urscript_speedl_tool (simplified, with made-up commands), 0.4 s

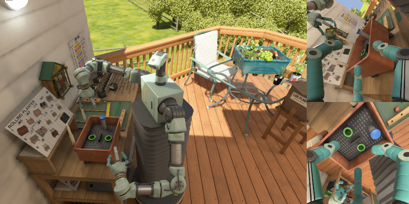R -430 790 974, 1 100 0, 95 0 32, 66, tips 0 -48 147, 33 19 140, -32 19 139. L -218 922 683, -31 0 95, 82 50 27, 67, tips 0 42 146, 36 -21 147, -36 -21 146. Base. Camera 1999, 0 61 79, 100 -1 0

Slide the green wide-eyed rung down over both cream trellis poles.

right: speedl(in_tool([0.180, 0.112, 0.102, 0.01, 0.01, 0.15]), a=5)
right: rq_move(164)
right: set_thumb([0.000, 0.027, -0.017])
right: set_index([-0.011, -0.005, -0.005])
right: set_middle([0.012, -0.008, -0.007])
left: speedl(in_tool([0.000, -0.001, 0.002, 0.00, 0.00, 0.00]), a=5)
left: rq_move(134)
left: set_thumb([0.000, 0.000, 0.000])
left: set_index([0.000, 0.000, 0.000])
left: set_middle([0.000, 0.000, 0.000])
set_base([0.000, 0.000, 0.000])
